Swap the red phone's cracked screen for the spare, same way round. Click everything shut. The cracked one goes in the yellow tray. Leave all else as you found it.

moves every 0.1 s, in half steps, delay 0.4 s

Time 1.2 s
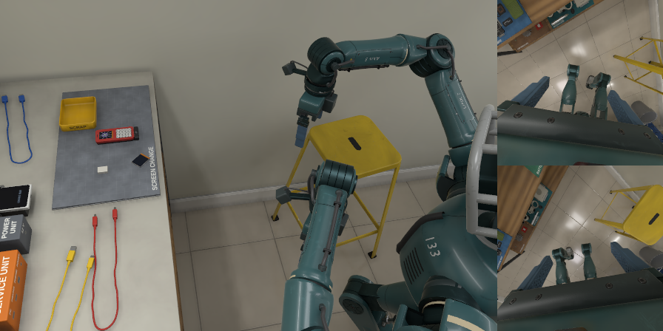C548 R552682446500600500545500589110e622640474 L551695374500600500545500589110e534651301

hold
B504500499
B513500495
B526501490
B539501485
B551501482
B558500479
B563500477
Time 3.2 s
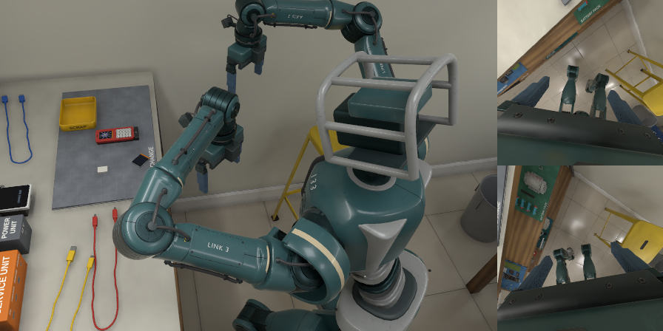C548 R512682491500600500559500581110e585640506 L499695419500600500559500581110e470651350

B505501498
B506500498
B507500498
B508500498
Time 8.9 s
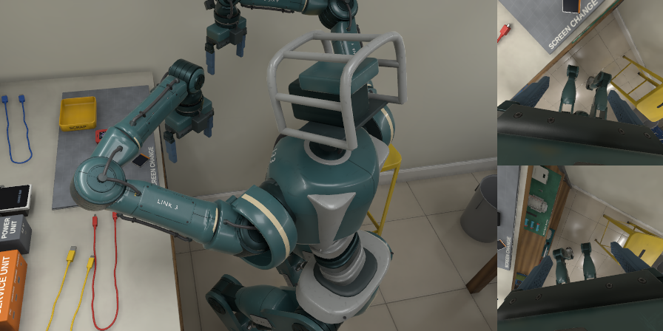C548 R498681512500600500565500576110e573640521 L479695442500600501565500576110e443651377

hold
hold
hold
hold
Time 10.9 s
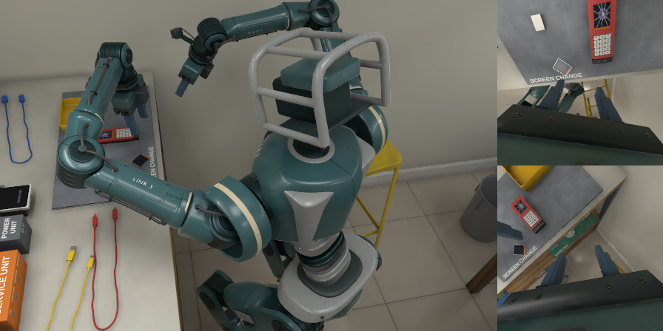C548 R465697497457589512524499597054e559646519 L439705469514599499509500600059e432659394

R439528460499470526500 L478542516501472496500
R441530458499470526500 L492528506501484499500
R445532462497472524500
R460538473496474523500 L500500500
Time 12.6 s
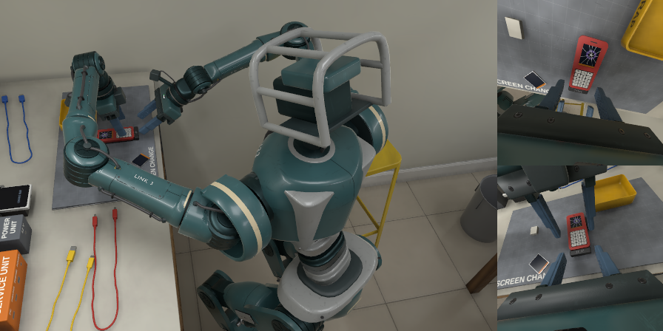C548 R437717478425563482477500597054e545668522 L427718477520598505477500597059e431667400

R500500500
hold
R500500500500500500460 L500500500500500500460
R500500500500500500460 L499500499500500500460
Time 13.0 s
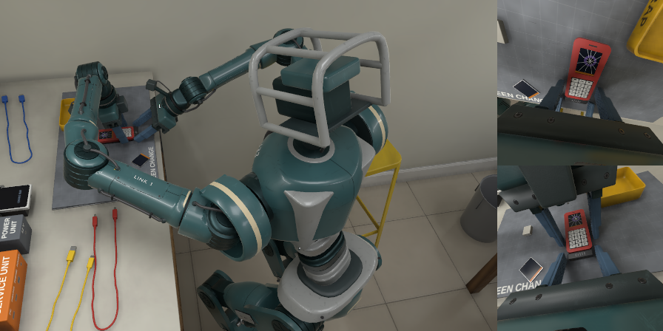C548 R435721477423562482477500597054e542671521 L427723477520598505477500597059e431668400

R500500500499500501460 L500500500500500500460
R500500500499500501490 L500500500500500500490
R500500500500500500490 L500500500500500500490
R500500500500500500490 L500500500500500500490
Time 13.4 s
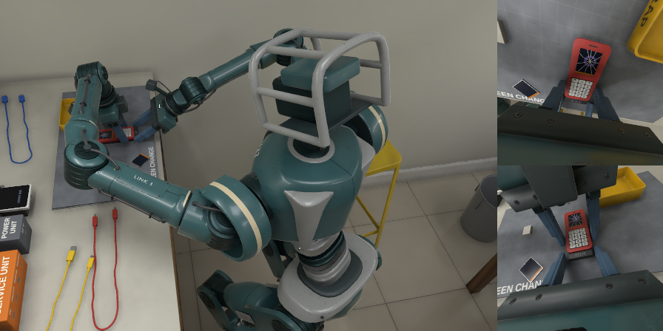C548 R435721477423562482477500597048e543671521 L427723477520598505478500597049e431668400

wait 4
R500502500 L500498500
R500506500e497496497 L500496500
L500492500
L500490500
L499484501
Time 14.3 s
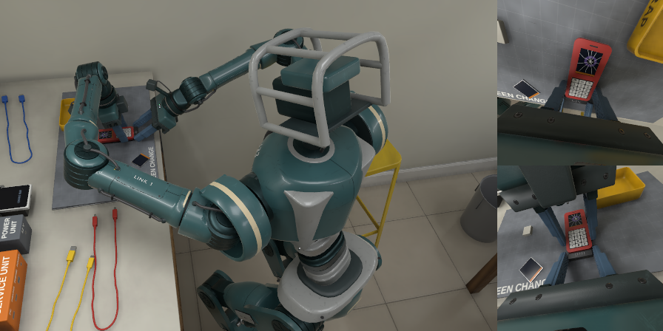C548 R435721477423561482477500597047e543671521 L427723477520598505478500597049e431668400

L499482501
L500488500
hold
hold
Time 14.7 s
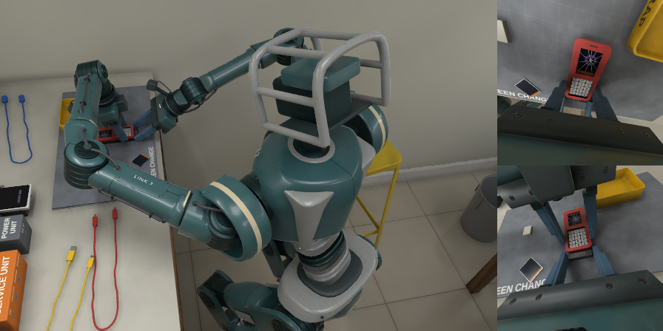C548 R435721477423561482477500597047e543670521 L427722477520598505478500597049e431667401

L500500500
L500500497
L497500482
L495500461
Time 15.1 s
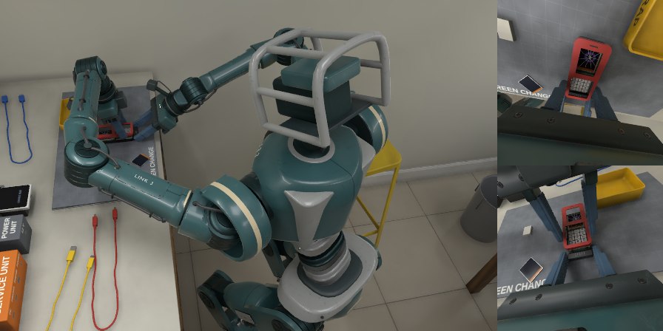C548 R435721477423561482477500597047e543671521 L427719477520598505478500597049e431667401

L491500441
L490504433
L492514437
L493522451
L495526472
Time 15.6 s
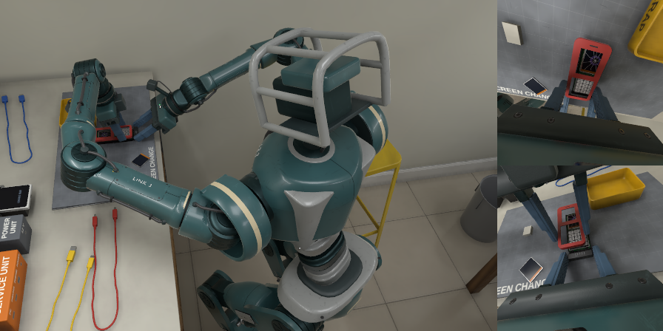C548 R435721477423561482477500597047e543670521 L427719471520598505477500597049e429667393

L498524490
L500516500
hold
hold
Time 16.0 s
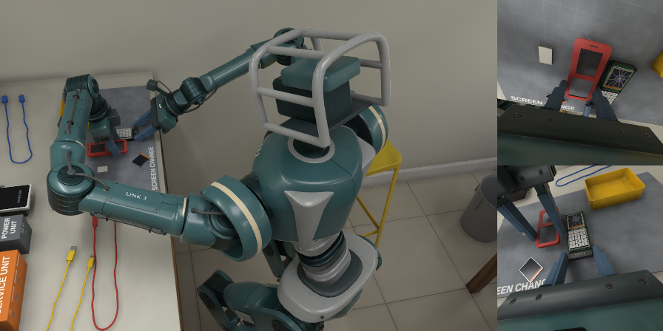C548 R435721477423561482477500597047e543670521 L425722459520598505477500597049e427669382

L499502501500500500510
L499502501500500500508
hold
hold
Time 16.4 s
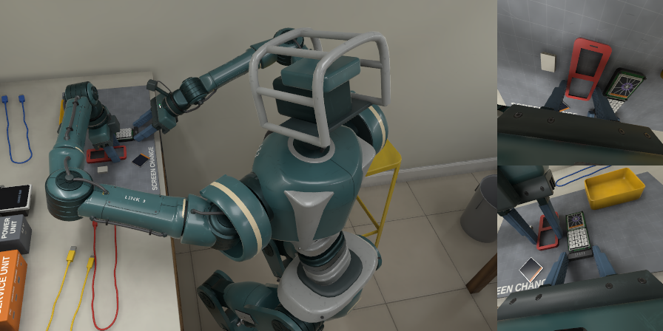C548 R435721477423561482477500597047e543671521 L425725459520598505478500597049e427670382

L496490504500500503500
L491468513499500507500e507476517
L478462534497500516500
L463478558494500522500
L456496565493500523500
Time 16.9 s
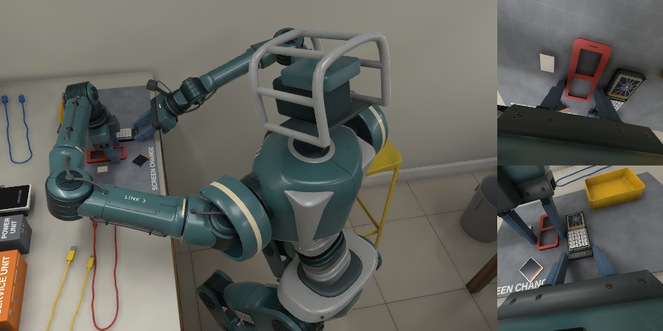C548 R435721477423561482477500597047e543671521 L425725459520598505478500597057e427670383

L462502555496500520500
L475502537498500514500
L488502516
hold
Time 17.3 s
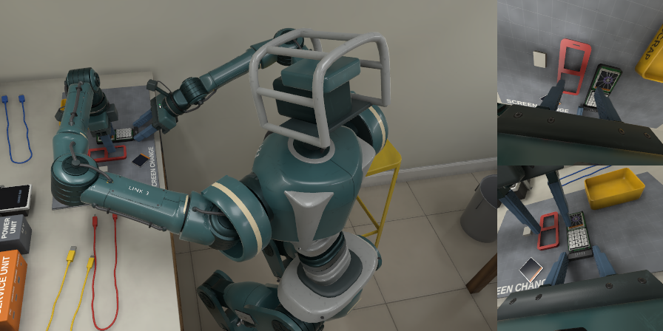C548 R435721477423561482477500597047e543671521 L419719468508600502478500597057e430665395

hold
hold
L499514501501502501486
L497526500
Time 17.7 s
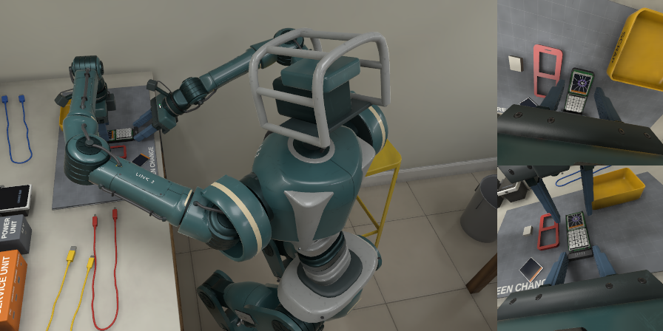C548 R435721477423561482477500597047e543671521 L415719474500600500478500597057e432665401

L497520500
hold
hold
L500502500
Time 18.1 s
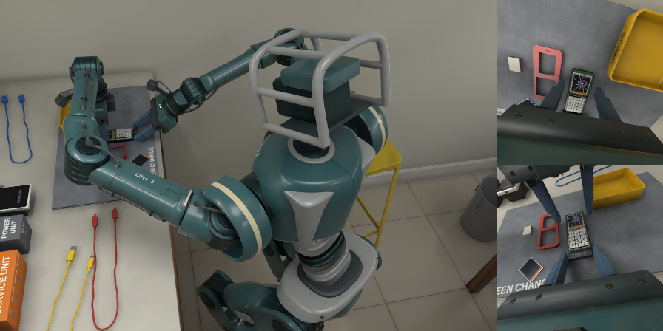C548 R435721477423561482477500597047e543671521 L415721474499600500479499598049e431666400

hold
hold
L500500500
hold
hold
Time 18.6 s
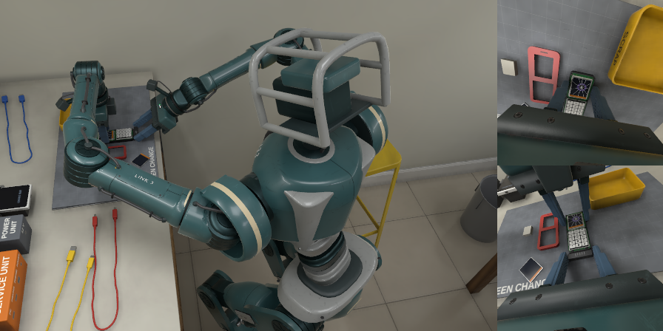C548 R435721477423561482477500597047e543671521 L414723474499600500479499598043e431667400

L500500500499500501491
hold
L500500500500500500500
L500500500500500500491
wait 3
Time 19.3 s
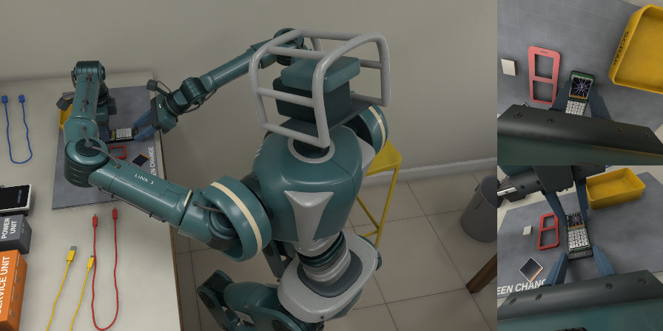C548 R435721477423561482477500597047e543671521 L415723474499600500479500598034e431666401

hold
L500488500e503488500
L499472501e506482502
L489456509503500503500e509480505
L476454521507500507500e509484511
L452470543513500512500e512494529
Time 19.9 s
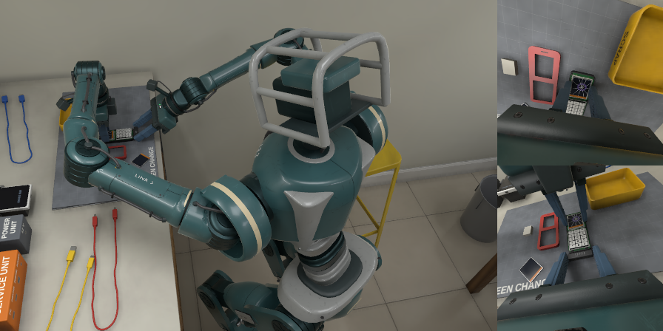C548 R435721477423561482477500597047e543671521 L415723474499600500479500598033e431666401

L433492561516500515500e516508546
L426504566516500515500e519518554
L432504562516500515500e520518555
L444504549514500515500
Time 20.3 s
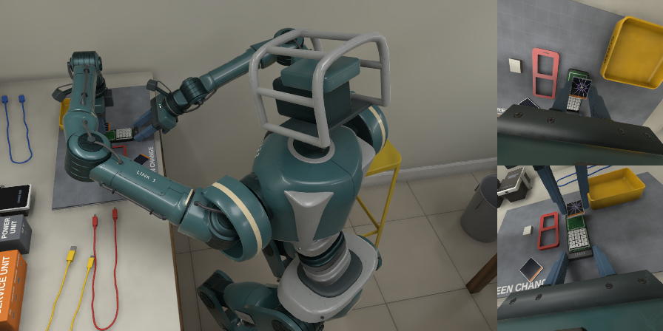C548 R435721477423561482477500597047e543671521 L411714477495600504479495598033e433662404

L458502538509500511500
L476502521506500505500
hold
hold
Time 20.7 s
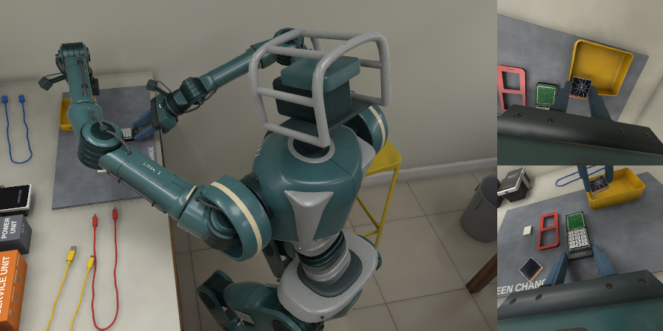C548 R435721477423561482477500597047e543670521 L397714490486598515480483596033e438666415

hold
L500520500
L500540500
L500544500
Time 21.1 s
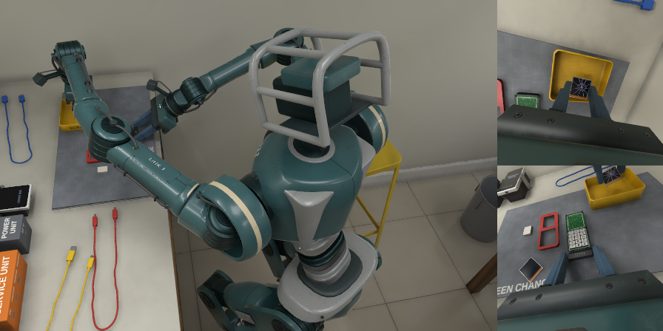C548 R435721477423561482477500597047e543670521 L392714494482597518481479596033e439667418

L500532500
L501518499
hold
hold
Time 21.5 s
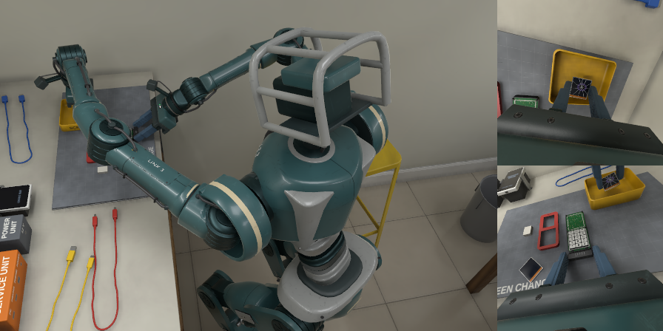C548 R435721477423561482477500597047e543670521 L392720493482597518481479596033e438670417

hold
Re495488493
Re495460485
Re488442474
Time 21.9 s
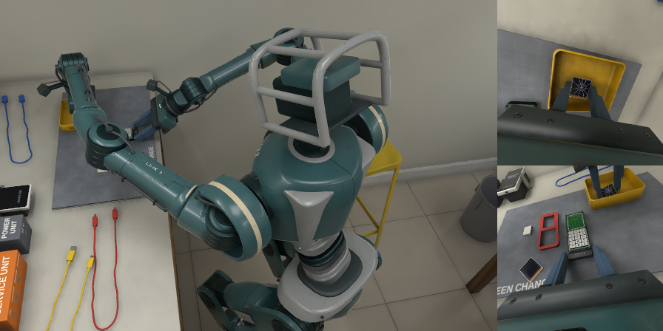C548 R435721477423561482477500597047e543670521 L393723493482597518481479596033e437671417

Re488436468
R500504500e485440463 L499502501
Re486444461
R500504500501502499510e486452461 L500502500499498499510
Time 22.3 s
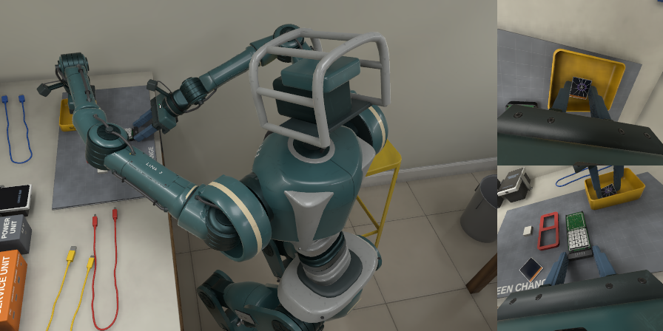C548 R435722477423561482477500597047e542664518 L393723493482597518481479596033e437671417

R500502500501502499508e490468472
R499496501500500500500e496480483 L500500500500500500500
R499494501e499488492 L500480500
R500498500e500496497 L501454499
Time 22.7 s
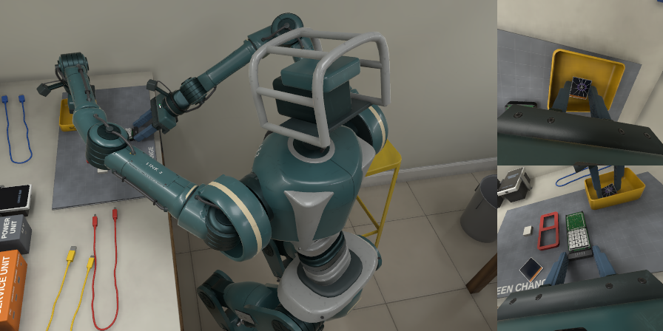C548 R435722477423561482478500597050e539652511 L393723493482597518480479596034e437671417

R506486500e505484494 L520446483499492499500
R511470502e513462482 L546460460494480495500
R519450506e516420445 L566480441493470493500e476460431
R526436513e517392403 L577494434492464491500e478466428
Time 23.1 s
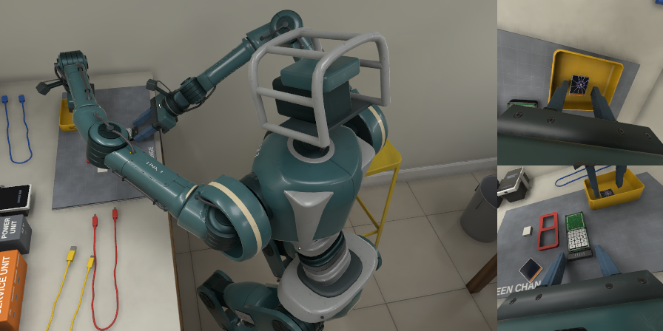C548 R435721477423561482478500597055e539649509 L393718493482597518480479596043e438669417

R530440542e521410412 L579500431494464489500e483474432
R526462576e528462477 L578502433494464489500e488480438
R524482596e537502540 L579504434494464489500e489484443
R523486598e542520567 L581504435494464489500e491486447
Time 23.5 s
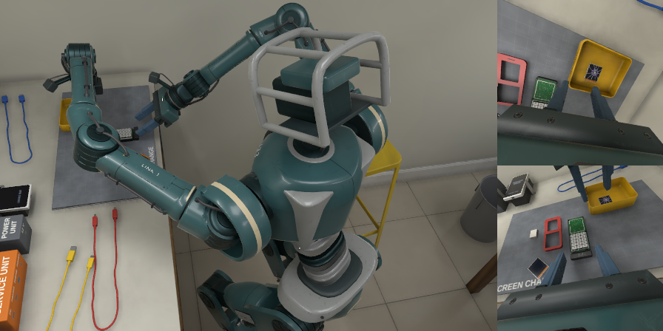C548 R438712479423561482477500597055e542635498 L405713483484598511461483591043e434661405

R523488589e541522560 L582502434495464488500e494488447
R519490575e533520545 L584502432495462488500
R512494550e519514527 L578506436495464488500
R504498522e508506512 L571512440496466489500
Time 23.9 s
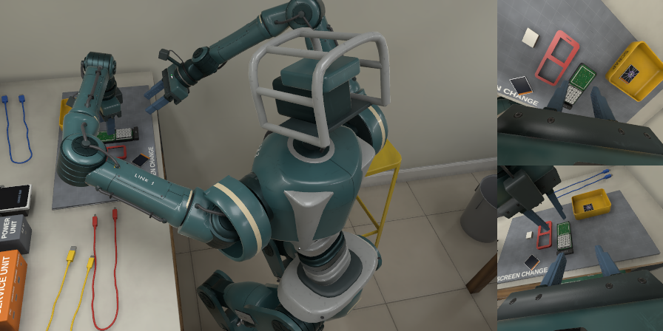C548 R443706497423561482477500597055e549632501 L422713470488599504438490578043e432658392

L552524456498472490500
L527536478499480492500
L510534495500488494500
hold
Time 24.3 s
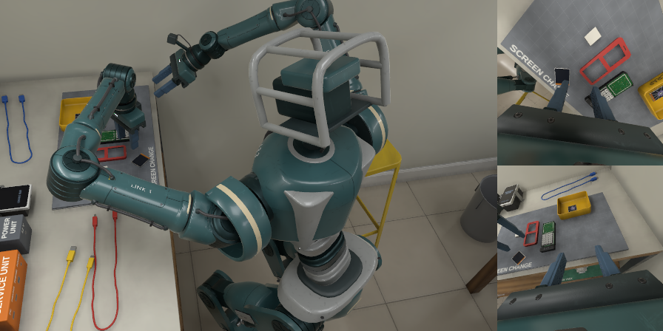C548 R446704508423561482478500597055e554635508 L438714456496600500420496560043e431656381

L500504500
hold
hold
L501510501
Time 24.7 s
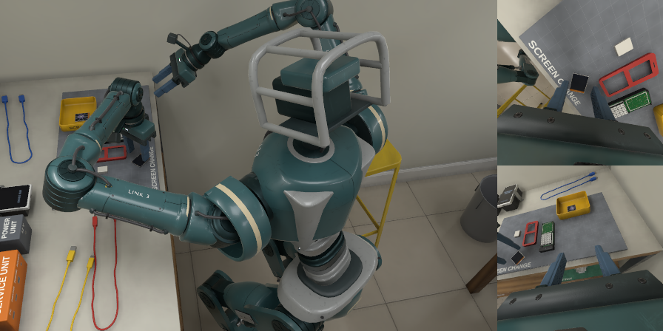C548 R446704508423561482478500597055e554635508 L442719454499600500414499551043e430658379

L504526501500502500500
L504532501
L503528500
L500518500
hold
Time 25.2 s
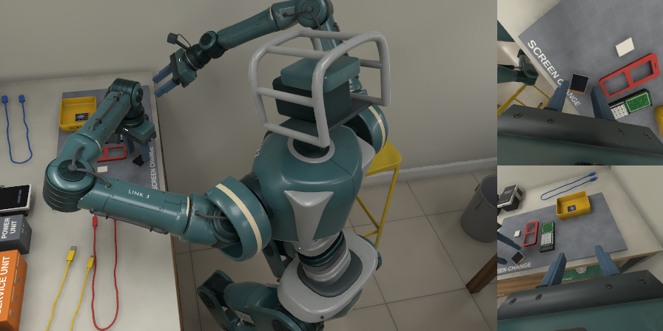C548 R446704508423561482478500597055e554635508 L442721454499600500414499552043e430659380

hold
L499506499500500500494
L499504499
L500502500500500500494
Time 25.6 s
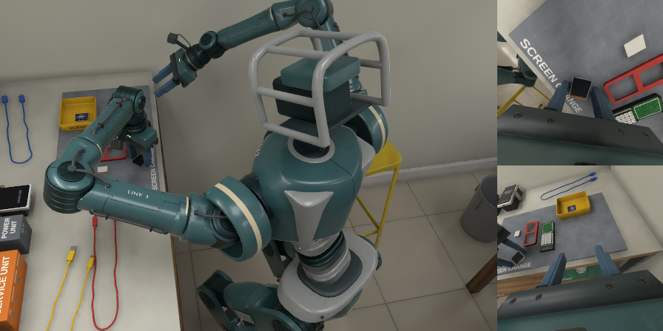C548 R446704508423561482478500597055e554635508 L443725454500600500415500552043e430661380

hold
L499502501500500500494
hold
hold
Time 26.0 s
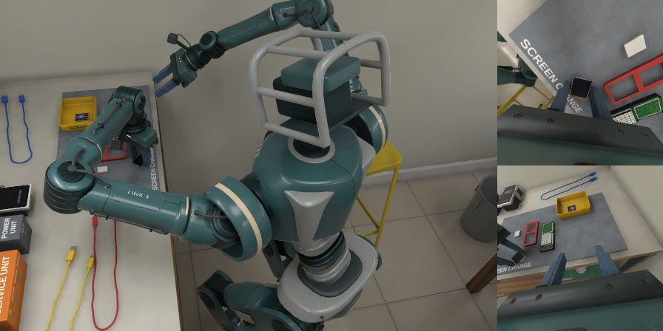C548 R446704508423561482478500597055e554635508 L443725454500600500415500552034e430661380

L499480501500506500500
L493460505500516500500
L469458523500534500500
L442474545500550500500
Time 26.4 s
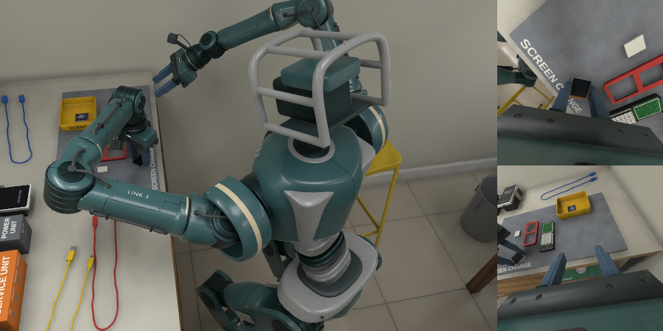C548 R446704508423561482478500597055e554635508 L443725454500600500415500552033e430661380

L421490559500560500500e503504554
L415496563501562501500
L416498562501562501500
R500500500 L424502556501556501500
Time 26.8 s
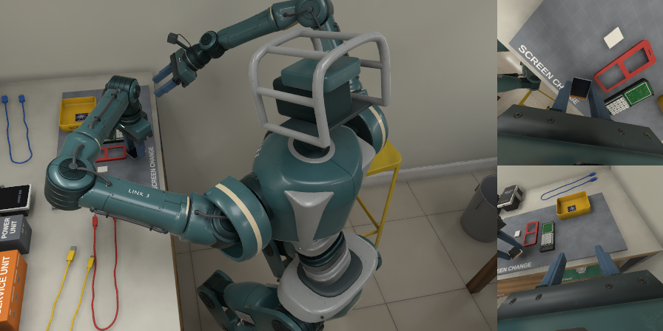C548 R446704508423561482478500597055e554635508 L436718459500600500429500570033e430660384

L446512540500542503500
L468518525500528503500
L485514511501514501500
hold
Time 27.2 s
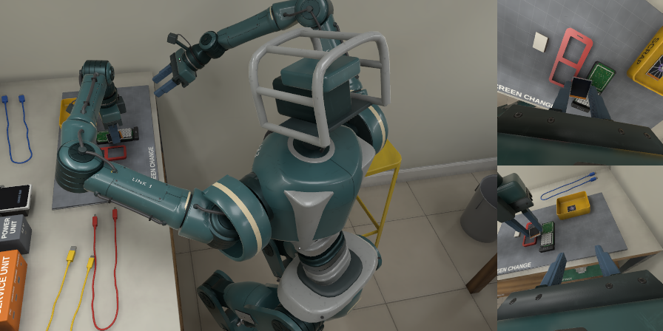C548 R446704508423561483478500597055e554634508 L419718471500600499465501594033e431663397

hold
hold
L499504501
L499510501
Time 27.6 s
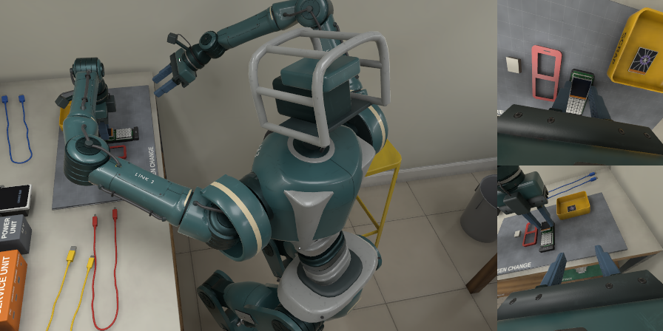C548 R446704508423561482478500597055e554634508 L414721474499600500478500598033e432665401

L500512500
L500510500499502501500
L500506500
L501504501500500500500
hold
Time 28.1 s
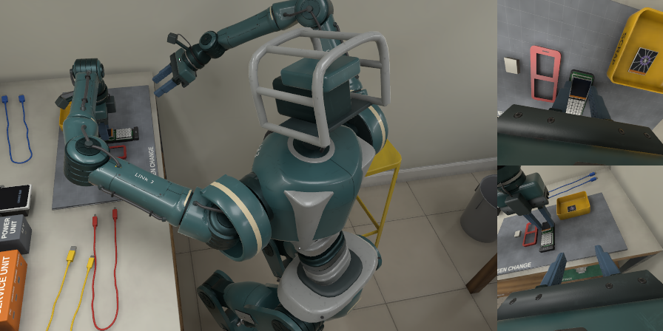C548 R446704508423561482478500597055e554634508 L414722474499600500478500597033e431666401

L500500500
L500500500500500500510
L500500500500500500505
hold
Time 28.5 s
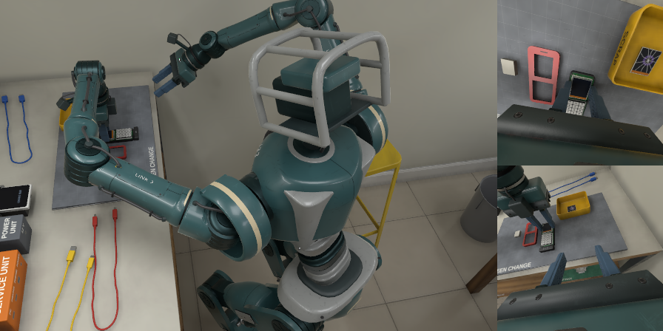C548 R446704508423561482478500597055e554634508 L414723474499600499478500598033e431666401

hold
hold
L500492500
L500486500
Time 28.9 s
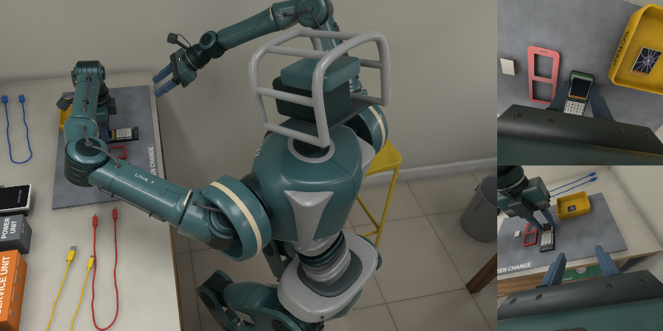C548 R446704508423561482478500597055e554635508 L415723474499600500478500598038e431666401

L500488500
hold
hold
hold
L500500500500500500494
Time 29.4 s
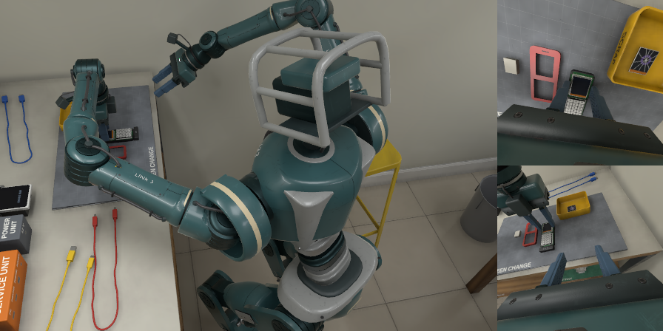C548 R446704508423561482478500597055e554634508 L414721474499600500478500598038e431666401

hold
L500500500500500500494
L500500500500500500494
L500500500500500500494
hold
L500502500
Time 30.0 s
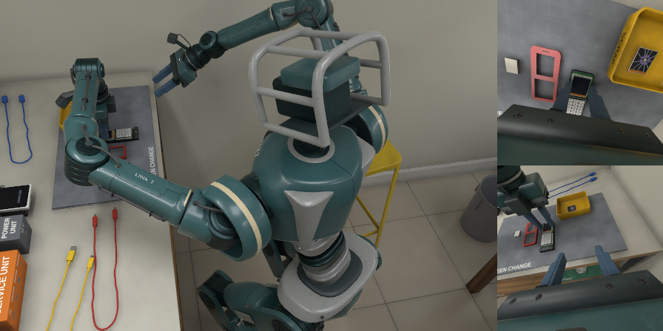C548 R446704508423561482478500597055e554634508 L414721474499600500478500598029e431666401

L500508500e501496499
L500512500
L500512500
L500512500
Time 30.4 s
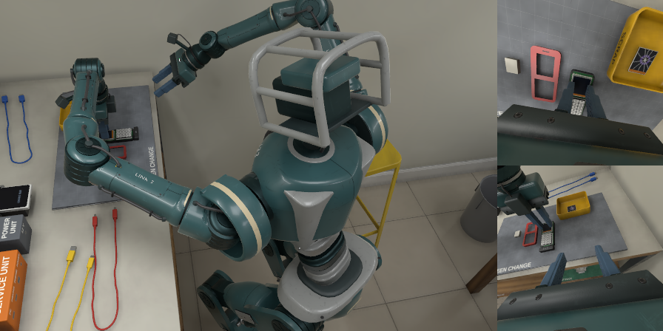C548 R446704508423561482478500597055e554634508 L414721474499600500478500598023e431666401

L500518500
L500520500
hold
L500514500
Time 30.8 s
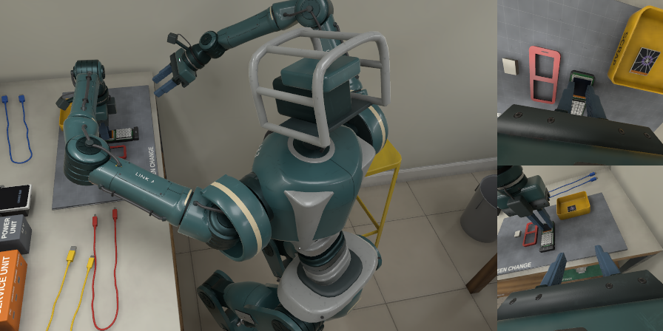C548 R446704508423561482478500597055e554634508 L414722474499600500478500598023e432665401

L500504500
L501500501
hold
hold
L503486484500500500536
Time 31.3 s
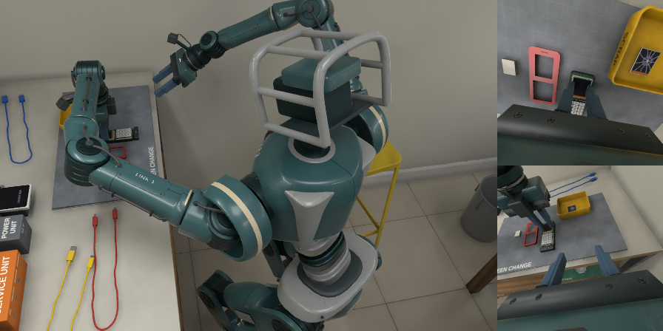C548 R446704508423561482478500597055e554635508 L414723474499600500478500598023e431666401

L508474467
L512476444
L516492431
L512502436
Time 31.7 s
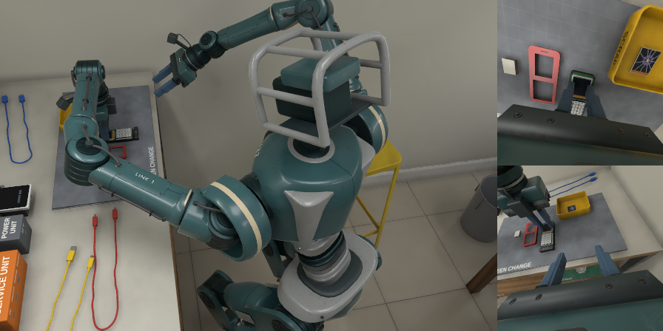C548 R446704508423561482478500597055e554635508 L415722473499600499478501598024e431665400

L510506453e496498451
L506506476
L502502491
hold
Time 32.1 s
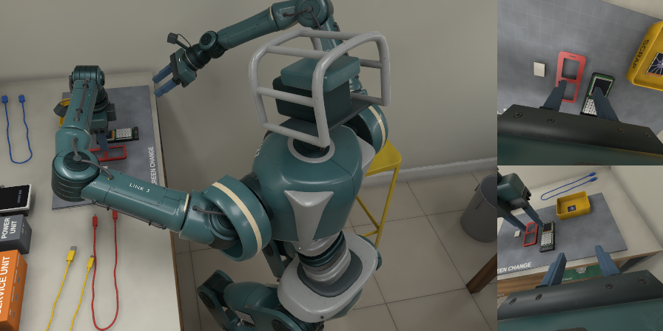C548 R446704508423561482478500597055e554635508 L418719461499600500478500598059e429664386

hold
L499514501501498499500
L499526501
L497528500
L499520501
